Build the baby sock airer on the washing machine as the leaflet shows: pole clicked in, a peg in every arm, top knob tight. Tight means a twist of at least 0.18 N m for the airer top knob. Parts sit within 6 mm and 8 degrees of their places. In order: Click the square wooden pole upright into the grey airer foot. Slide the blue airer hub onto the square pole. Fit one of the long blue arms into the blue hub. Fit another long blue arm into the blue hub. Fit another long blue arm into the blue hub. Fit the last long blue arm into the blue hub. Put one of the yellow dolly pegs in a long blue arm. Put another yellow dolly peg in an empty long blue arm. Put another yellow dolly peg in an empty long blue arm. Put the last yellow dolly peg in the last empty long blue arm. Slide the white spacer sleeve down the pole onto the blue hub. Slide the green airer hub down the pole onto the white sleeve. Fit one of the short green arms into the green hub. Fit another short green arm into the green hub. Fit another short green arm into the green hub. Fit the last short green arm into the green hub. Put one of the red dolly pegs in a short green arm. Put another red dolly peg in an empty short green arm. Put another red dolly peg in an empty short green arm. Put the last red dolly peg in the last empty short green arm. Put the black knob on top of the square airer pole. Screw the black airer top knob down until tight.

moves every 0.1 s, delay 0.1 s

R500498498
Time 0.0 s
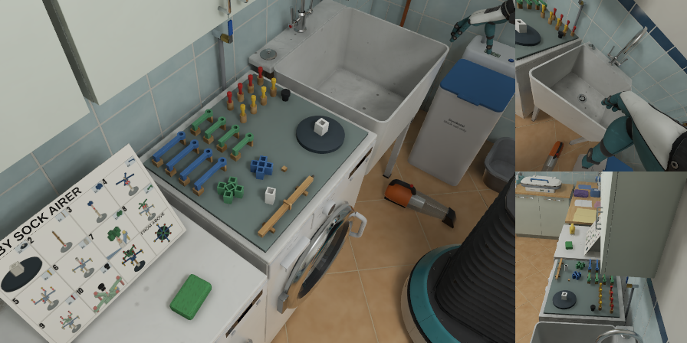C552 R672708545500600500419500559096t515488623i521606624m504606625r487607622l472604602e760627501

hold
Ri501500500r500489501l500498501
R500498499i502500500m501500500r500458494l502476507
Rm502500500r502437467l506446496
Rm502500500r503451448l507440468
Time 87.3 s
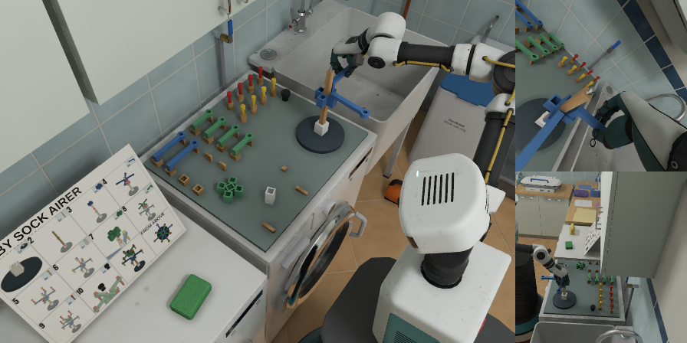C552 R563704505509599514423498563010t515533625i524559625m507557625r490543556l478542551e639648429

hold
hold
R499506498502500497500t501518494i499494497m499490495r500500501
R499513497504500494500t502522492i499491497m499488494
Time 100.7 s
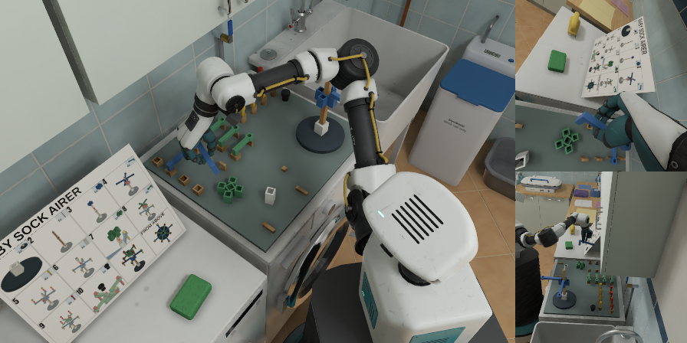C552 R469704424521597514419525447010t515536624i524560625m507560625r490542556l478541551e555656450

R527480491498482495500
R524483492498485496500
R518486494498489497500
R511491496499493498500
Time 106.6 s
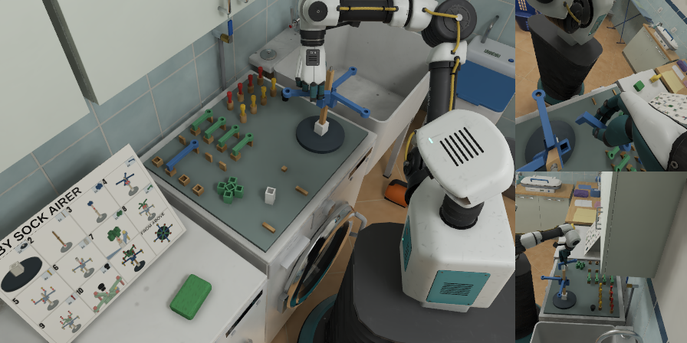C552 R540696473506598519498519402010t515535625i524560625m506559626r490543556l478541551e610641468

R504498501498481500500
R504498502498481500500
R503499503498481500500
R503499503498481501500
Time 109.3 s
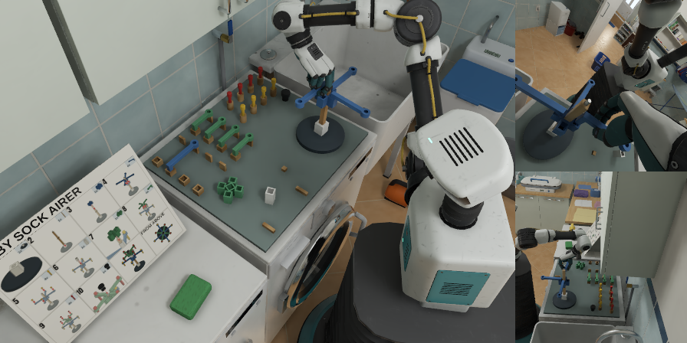C552 R542700482500600498575498434010t515535625i524560625m506559626r490543556l478541551e590638465

R503504491515497502500
R502504492513499501500
R501504495508499501500
R500503498
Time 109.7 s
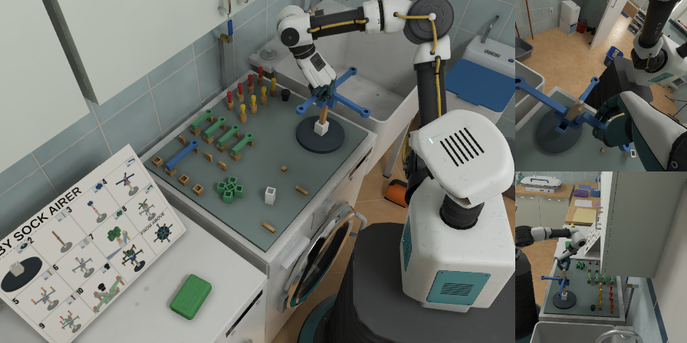C552 R542703480497599516578512438010t515535625i524560625m506559626r490543556l478541551e594635462

R501501498
R501500497499501500500
R501499498497501500500
R501499501493500500500
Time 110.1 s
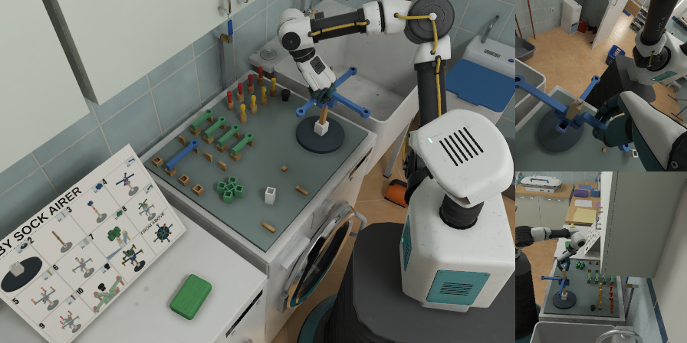C552 R542704479497599516577512438010t515535625i524560625m506559626r490543556l478541551e595635462

R500499505488500500500
R500499507485500499500
R500499505490500499500
R501498501496500500500
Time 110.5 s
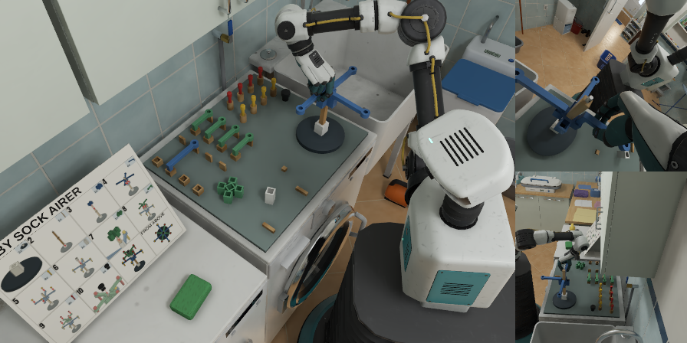C552 R542704481498600500577501437010t515535625i524560625m506559626r490543556l478541551e593638466

hold
hold
Rt499513496
R501502499
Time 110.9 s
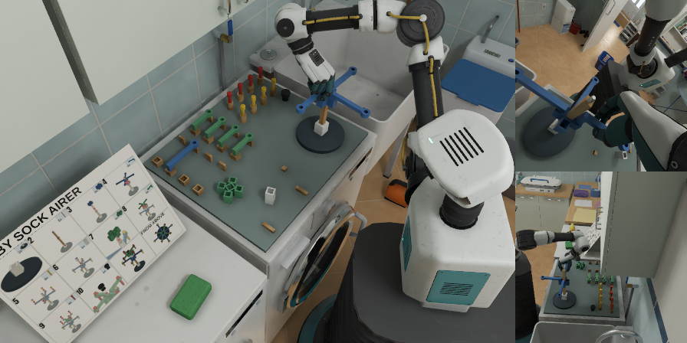C552 R542704481498600498577501437010t515535625i524560625m506559626r490543556l478541551e592639466

R501507499500500501500
R502510499500500502500
R502510499500500503500
R501507499500501502500
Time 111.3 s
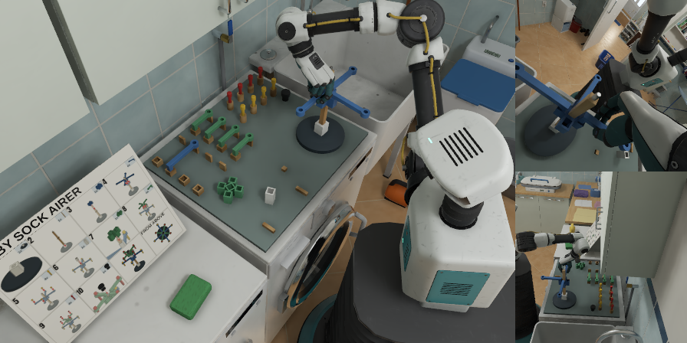C552 R542708481496600498577502437010t514535625i524560625m506559626r490543556l478541551e593641468

R500506499500502501500
R500503499
hold
hold
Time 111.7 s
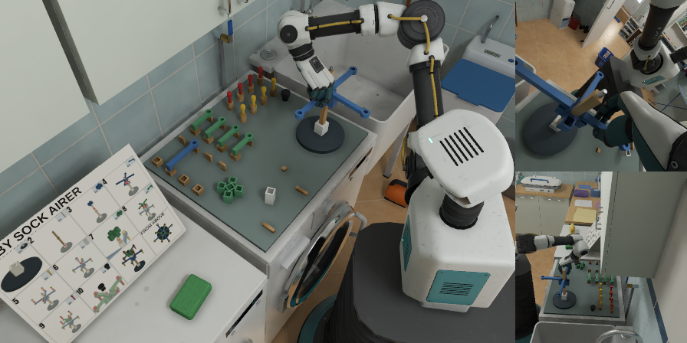C552 R542710482495600498576503435010t514535625i524560625m506559626r490543556l478541551e595643470

hold
Rt500507498i500498499m500496498
R501497499t501500500i500500501m500499500
Rt500498500i500502500m500502500
R501495499t500496500i500504500m500504500
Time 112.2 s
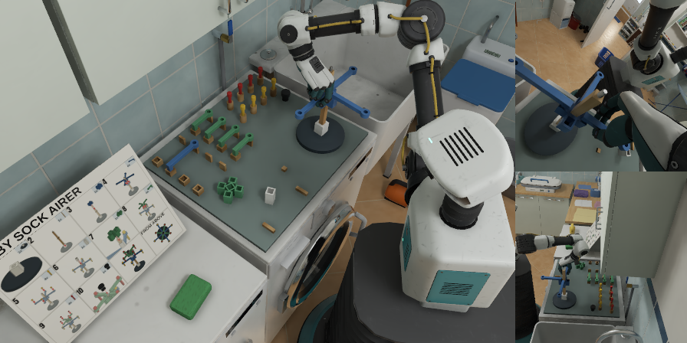C552 R542710482495600498576503435012t515534625i524561626m506560626r490543556l478541551e595643470

R501487498501501501500t500489499i500511499m500510499r500499502l500499502
R500479498501502501500i500509500r500498506l501497503
R499477497502507502500t500494499i500503500r500499504l500498505
R498480495503513503500t500499500m500501500r500499502
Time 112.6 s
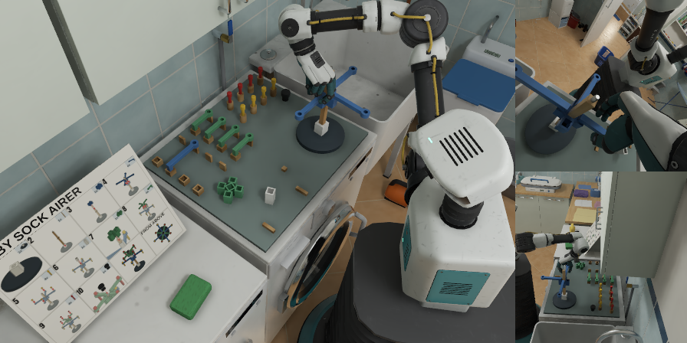C552 R542705482494600500575504434031t515524624i524570625m506569625r490541560l479539554e595641468

R496484495504517505500i500499500r500499505l500500502
R495487496505518505500l501500502
R493489496505519505500r500500504
R491490496505519505500l501500502
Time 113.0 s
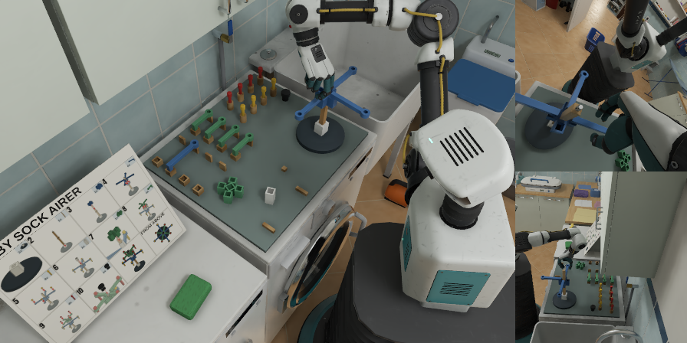C552 R540699481489599508557513419031t515524625i524569625m506570625r490540565l479539557e600640468

R490490496505518506500l500500502
R491490496505518506500
R491490497504518505500
R491491497504519505500
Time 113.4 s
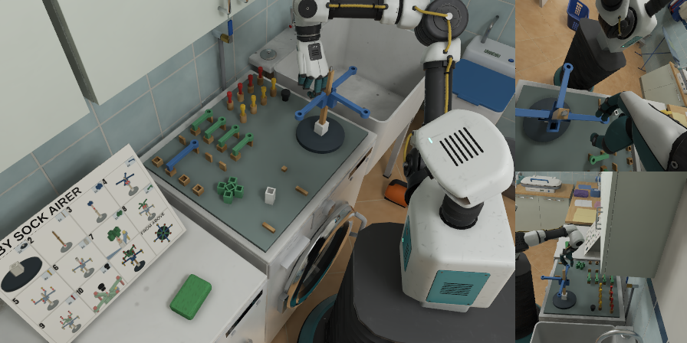C552 R536696480485597518533522408031t515524625i524569625m506570625r490540566l479539559e604639467

R490490497504519505500
R490490497504518506500
R490490497504518506500
R491491497504517505500
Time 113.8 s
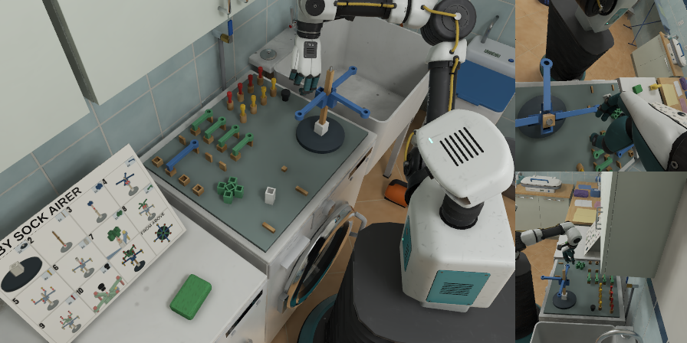C552 R531693480484595527506529404031t515524625i524569625m506570625r490540566l479539559e608638466

R493492497503513504500
R495494498502509503500
R498496499501505502500
hold
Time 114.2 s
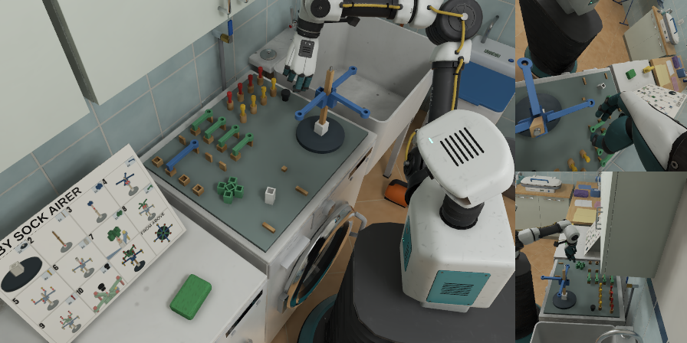C552 R528690479485593533488532406031t515524625i524569625m506570625r490540566l479539559e610637465

hold
R500498498 B500501501
B502508508
B506522521
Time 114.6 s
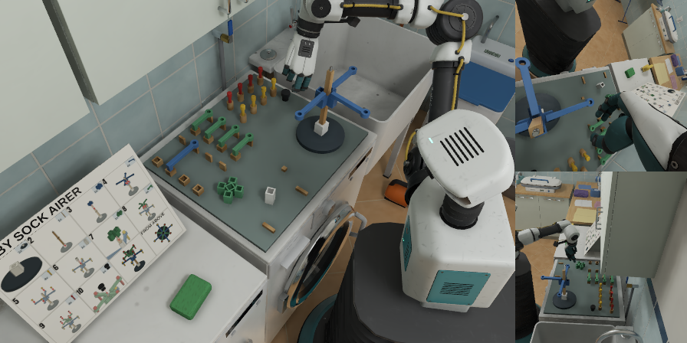C552 R528690479484593533488532406031t515524625i524569625m506570625r490540566l479539559e610638465

B510536535
B512547546
B513553551
B513554552
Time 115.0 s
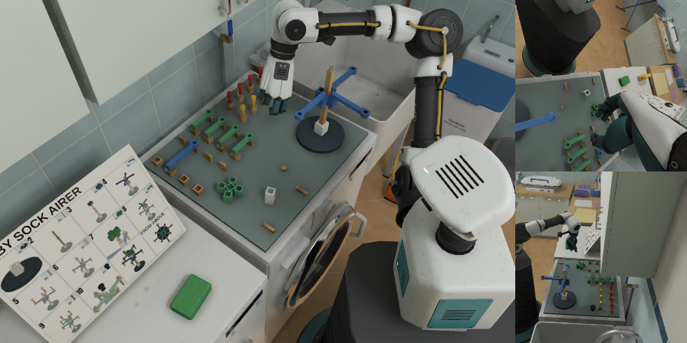C552 R508690452481593532499532405031t515524625i524569625m506570625r490540566l479539559e595636450

B512548548
B509539539
B506526526
B503510511
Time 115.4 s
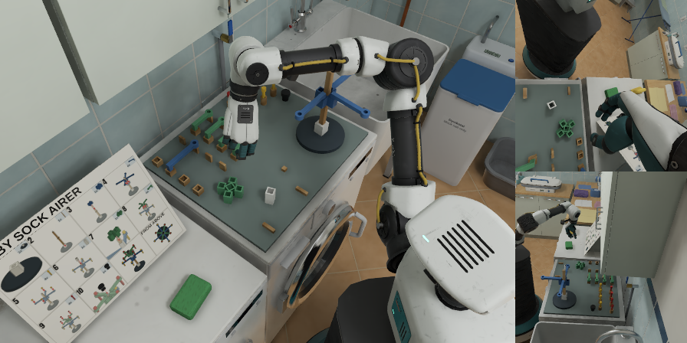C552 R489690419477593529511532406031t515524625i524569625m506570625r490540566l479539559e575638428

hold
hold
hold
hold
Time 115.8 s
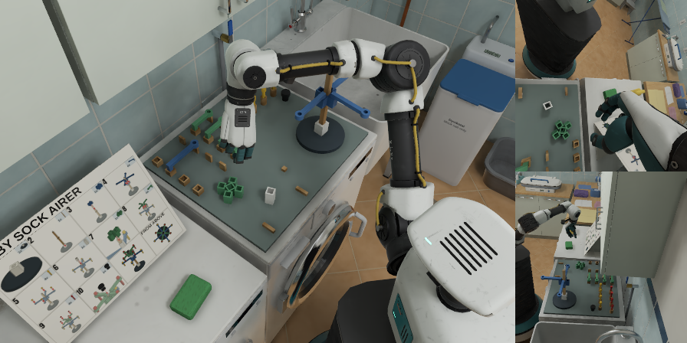C552 R489691419476593528512531406031t515524625i524569625m506570625r490540566l479539559e572638425

hold
hold
hold
hold
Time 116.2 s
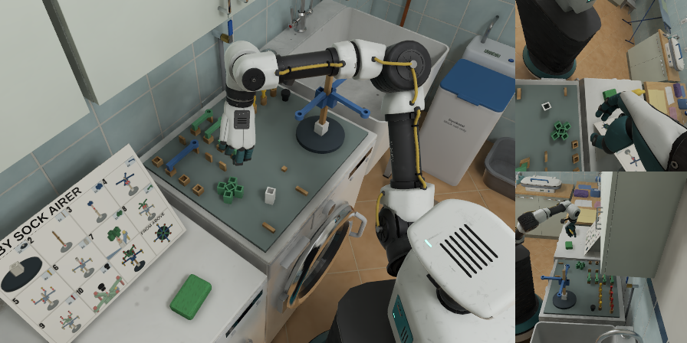C552 R489690417476593529512532406031t515524625i524569625m506570625r490540566l479539559e572637424

R497501501500504500500
R493503503499509501500
R488506506498514501500
R485508510498518501500
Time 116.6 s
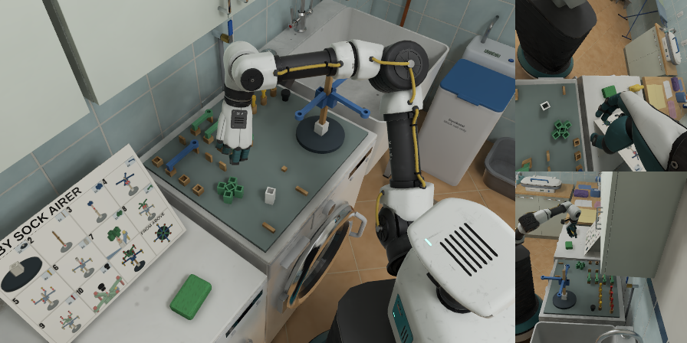C552 R487692419478593529504531405031t515524625i524569625m506570625r490540566l479539559e571638425

R484510511498520502500
R483510511498520502500
R484510510498520502500
R483510510498520502500
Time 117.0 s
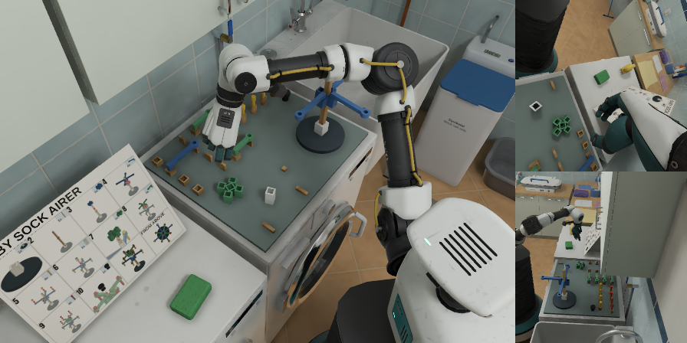C552 R480696424485594531478528406031t515524625i524569625m506570625r490540566l479539559e569642428

R483510511498520502500
R484509512498520502500
R484509511498520502500
R484510511497520502500
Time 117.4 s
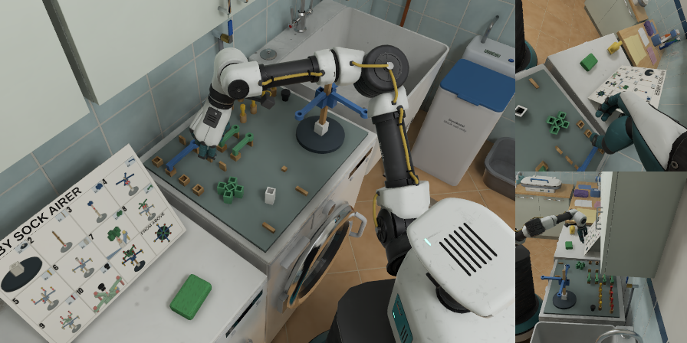C552 R473701428492595531452524416031t515524625i524569625m506570625r490540566l479539559e565645430

R484510512497519502500
R484510512498520503500
R485510512498520503500
R485510512498520502500
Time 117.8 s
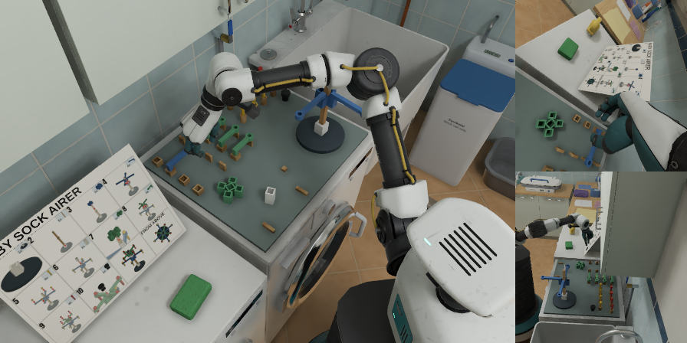C552 R466706434499596529429519432031t515524625i524569625m506570625r490540566l479539559e562648432

R485510512497519502500
R485510512497520503500
R485511512497520503500
R486511513498519502500
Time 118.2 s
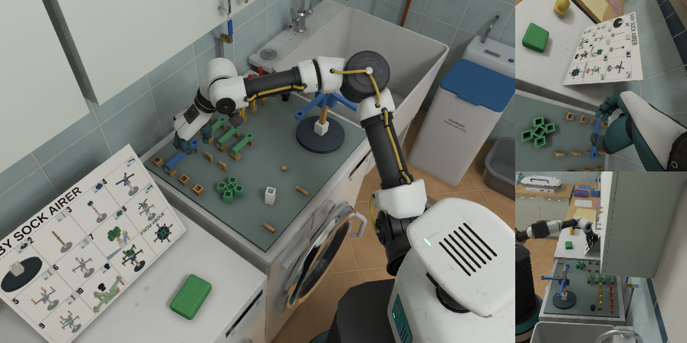C552 R460711439503597524413515453031t515524625i524569625m506570625r490540566l479539559e558650432

R486511513498520502500
R486511513498520503500
R486511513497520504500
R487512513497520504500
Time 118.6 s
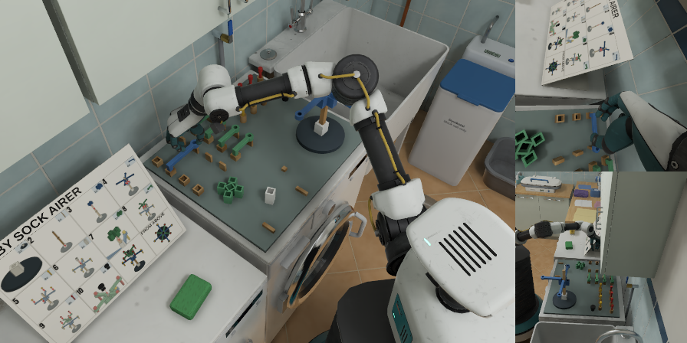C552 R453716444507598519403511479031t515524625i524569625m506570625r490540566l479539559e553652432

R487512513497519503500
R488513513497519503500
R488513512497520503500
R489513512497520504500
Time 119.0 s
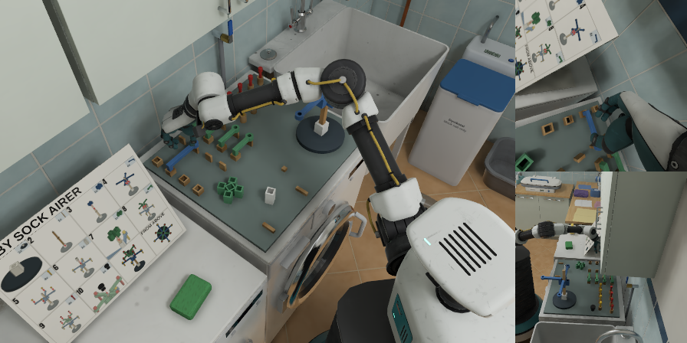C552 R448722450507599512400506506031t515524625i524569625m506570625r490540566l479539559e548654430

R489513512498520504500
R490514512497520504500
R490514511497520504500
R491513510497519503500
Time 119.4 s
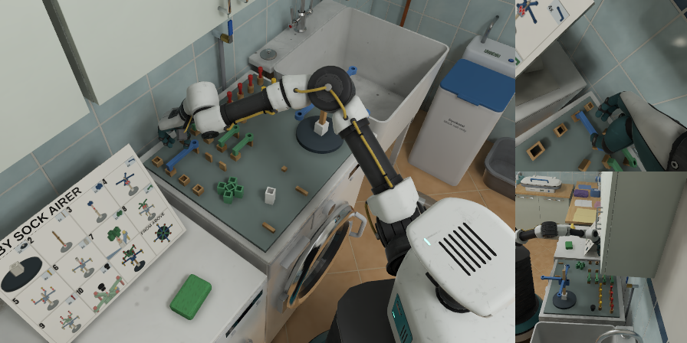C552 R443729455505600506406503533031t515524625i524569625m506570625r490540566l479539559e542656429

R493513508497519503500
R494513506498518504500
R497510504498515503500
R499506502499510502500
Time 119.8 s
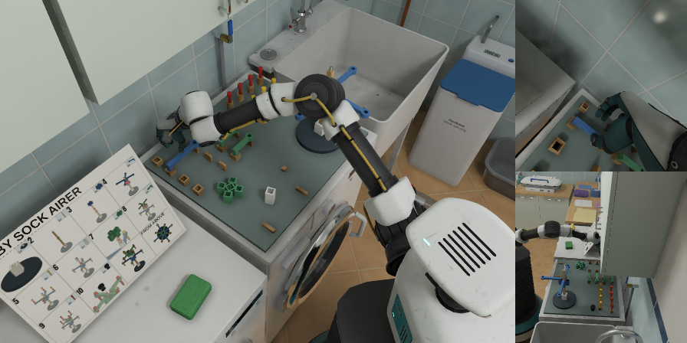C552 R439735458502600501417501556031t515524625i524569625m506570625r490540566l479539559e535659426

R500502501499505501500
hold
hold
hold
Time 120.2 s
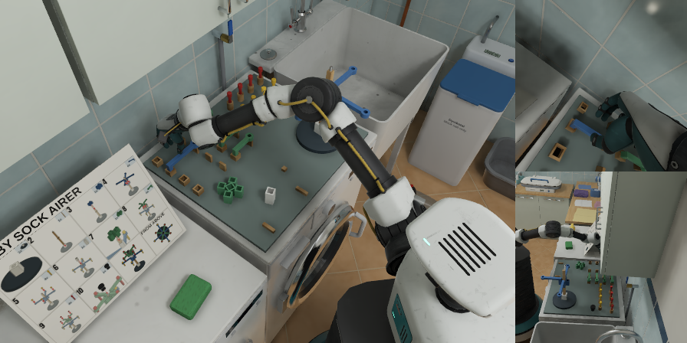C552 R438737459501600499421501561031t515524625i524569625m506570625r490540566l479539559e533660425

hold
hold
R503498498
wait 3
R502507498
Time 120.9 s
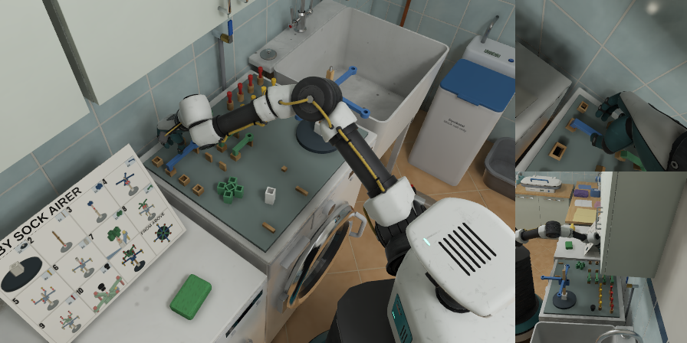C552 R439737459501600499421501561031t515524625i524569625m506570625r490540566l479539559e534660426

R502516498
R502522498500501500500
R502520498
R502518498
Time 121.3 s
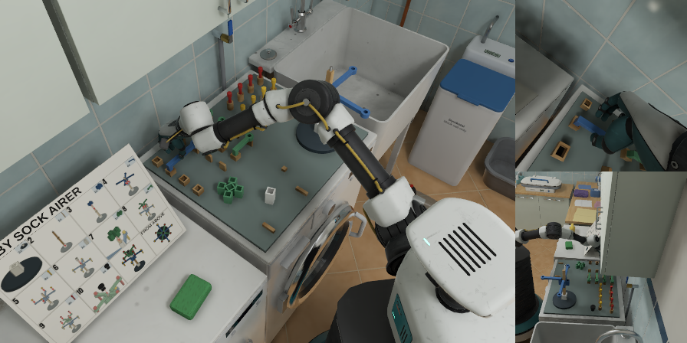C552 R439743458501600500421501562031t515524625i524569625m506570625r490540566l479539559e533662426

R502514499
R502508499
hold
hold
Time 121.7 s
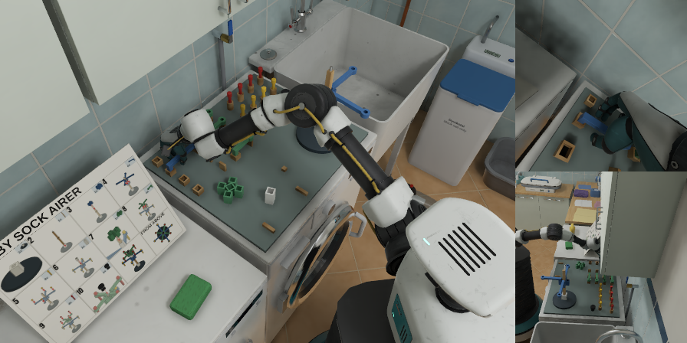C552 R439749458501600499422501562031t515524625i524569625m506570625r490540566l479539559e531665426

hold
Rt500506500i500496500m500495500
hold
Rt500505500i500496500m500495500
Rt500505500i500496500m500495500
Rt500504500i500496500m500495500
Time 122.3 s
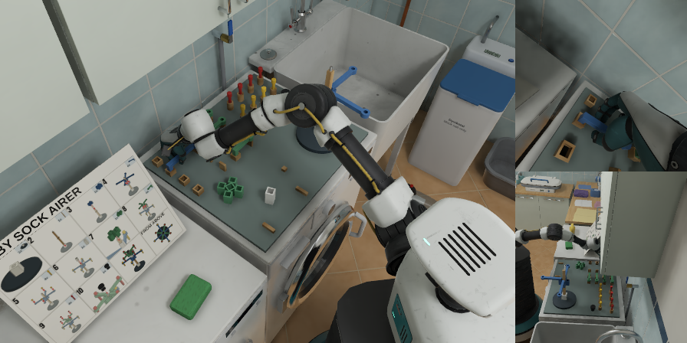C552 R439749458501600499422501562021t515530625i524565625m506565625r490540566l479539559e531665426

Rt500505500i500496500m500495500
Rt500505500i500496500m500495500
Rt500500499i500496501m500500499
Rt500502499i500499500m500498499
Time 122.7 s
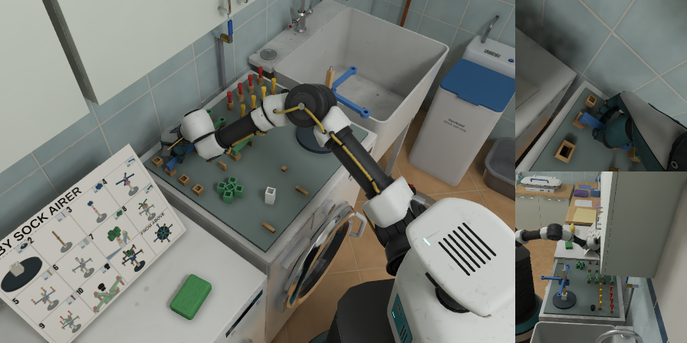C552 R439749458501600499422501562012t515534625i524561625m506560626r490540566l479539559e531665426

Rt500507498i499499499m500496499
Rt501512497i499497498m500495498r500500498l500501498
Rt501514496i499495498m499494497r500500497l501500497
R502494499l501501497
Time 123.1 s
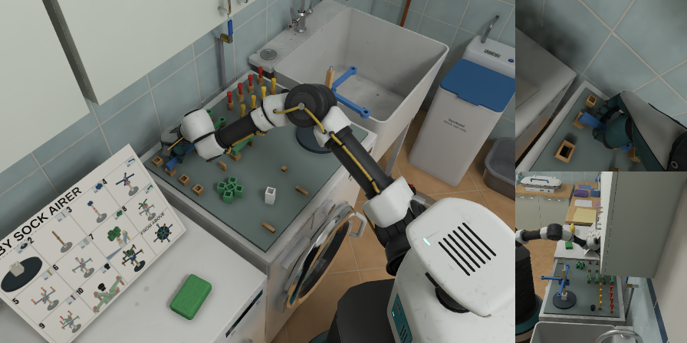C552 R439749458501600499422501562010t515535624i524560625m507559626r490540565l478539559e531665426

R502488499t501512496r500500497l501501498
R502479499r500500497l500500498
R502472498l500500498
R500470497500498501500r500500497l500500498
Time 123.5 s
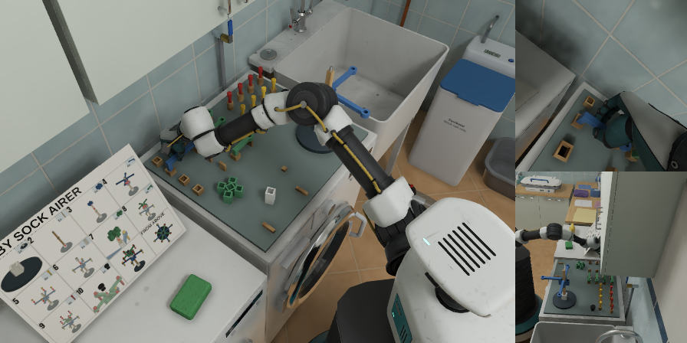C552 R439745458500600499422501562010t515535624i524560625m506559625r491540561l479540555e532663426

R498473496500493501500
R496477494499489501500r499501497l500501498
R494478490499486501500
R494477487500485502500
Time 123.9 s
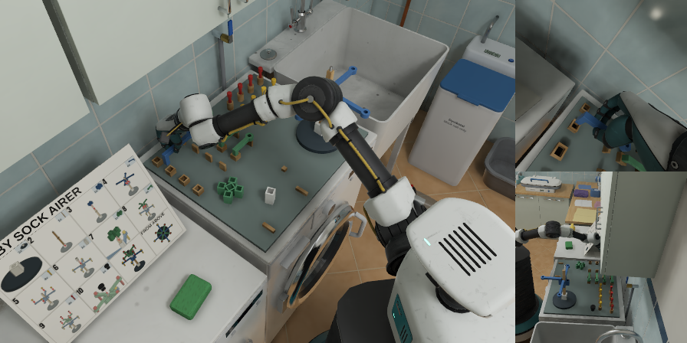C552 R437735457499600499417500555010t515535624i524560625m506559625r490540558l479540553e534659425

R494477486500485503500r500501499l500501499
R495478486500486503500
R495478485500487503500
R496479485501487503500t500511497m500494498r500502499
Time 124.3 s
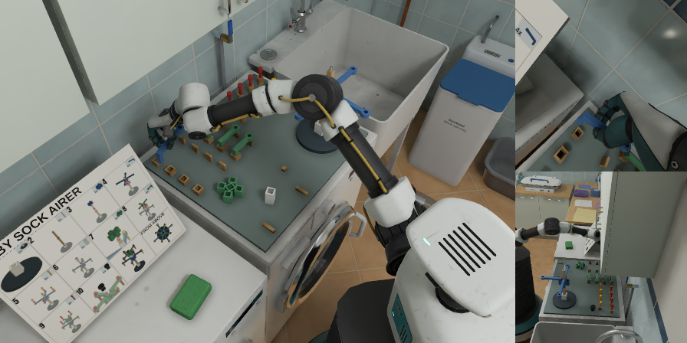C552 R434727452496600498407498537010t515535624i524560625m506559625r490542557l478542551e534655422

R497480485501487503500
R498483487501489503500
R499486489501492502500
R501491493501495502500
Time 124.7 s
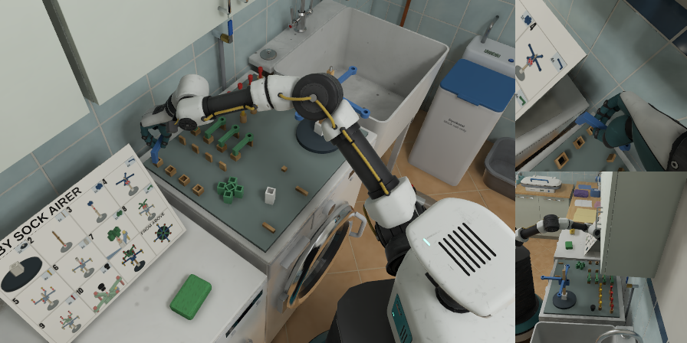C552 R431720447493600498402493521010t515535624i524560625m506560626r490543556l478542551e533651419

R502495496500497501500
hold
hold
hold
